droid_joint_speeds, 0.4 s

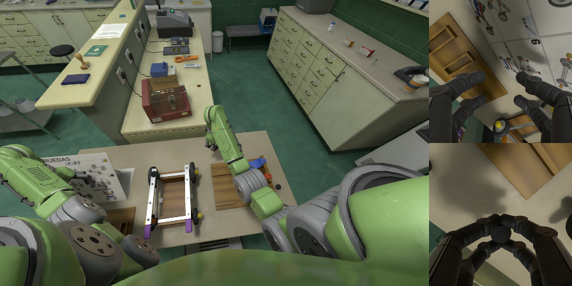R joints -16 3 49 56 130 135 9, 535 -66 108, 3 2 -100, -72 69 -1, 0, tips 19 -6 146, 18 6 145, -18 7 146, -18 -5 146. L joints 51 -5 91 14 127 140 -137, 355 523 168, -8 -13 -99, 84 -54 0, 38, tips 18 27 146, 18 -27 146, -18 -27 146, -18 27 147. Torso joints 784. Base. Head -8 56. Camera 104 -8 791, 55 -8 -83, -14 -99 0

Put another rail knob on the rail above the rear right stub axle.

[-0.33, -0.28, 0.44, 0.00, -0.25, 0.32, -0.60, 1.00, 0.000, 0.000, 0.000, 0.000, 0.000, 0.000, 0.000, 0.000, 0.000, 0.000, 0.000, 0.000, 0.00, 0.00, 0.00, 0.00, 0.00, 0.00, 0.00, 0.69, 0.000, 0.000, 0.000, 0.000, 0.000, 0.000, 0.000, 0.000, 0.000, 0.000, 0.000, 0.000, 0.000, 0.000, 0.000, 0.000, 0.00, 0.00]
